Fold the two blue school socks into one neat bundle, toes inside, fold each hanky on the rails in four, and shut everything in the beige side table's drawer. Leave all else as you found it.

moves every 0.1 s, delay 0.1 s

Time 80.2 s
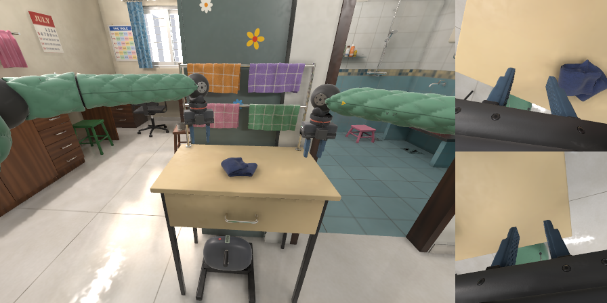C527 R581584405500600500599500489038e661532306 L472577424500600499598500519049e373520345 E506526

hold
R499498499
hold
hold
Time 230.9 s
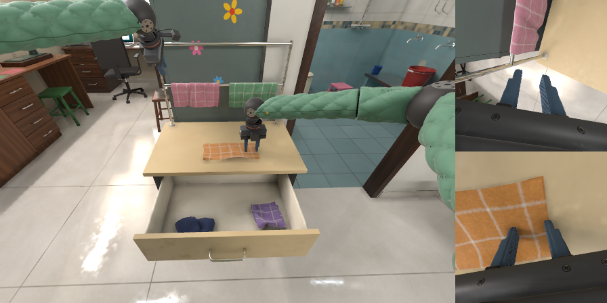C540 R529641419501600500600499508040e626549346 L437556445499583556501556417028e349516322 E500539

hold
hold
hold
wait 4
R500502499500500500496
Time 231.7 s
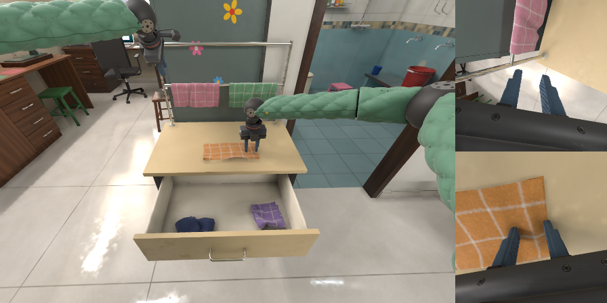C540 R529641419501600500600499508037e626549346 L437556445499583556501556417028e349516323 E500539

hold
R499502498500500500496
R499502498
R499502498500500500496
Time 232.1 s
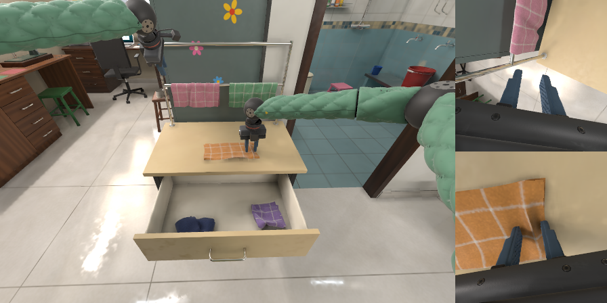C540 R528641419501600500600499508029e626549346 L437556445499583556501556417028e349516323 E500539

R498502498
R498502498500500500496
hold
R499502498500500500496
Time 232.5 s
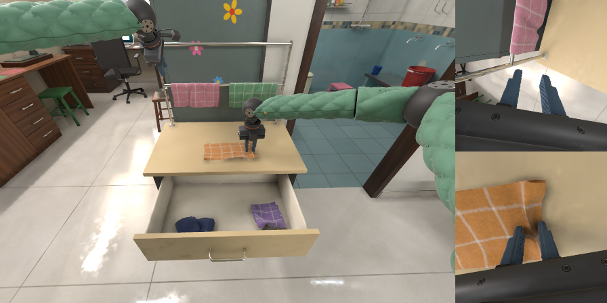C540 R527641419501600500600499508022e625549347 L437556445499583556501556417028e349516323 E500539

R498502498
R498502498500500501496
hold
R500502499500500500496
